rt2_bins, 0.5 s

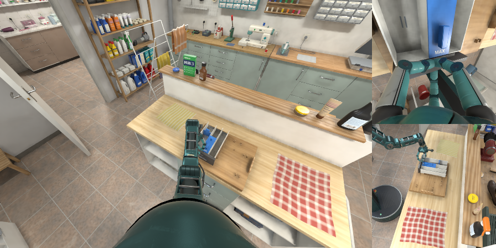R 559 -105 111, -26 -37 -89, -84 -37 40, 7, tips 0 -6 146, 4 2 151, -21 12 152. Base. Camera 108 -2 869, 66 -2 -75, -3 -100 0

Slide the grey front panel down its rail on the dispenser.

0 128 128 128 128 128 128 193 128 96 142 171 153 156 94 148 151 128 128 128
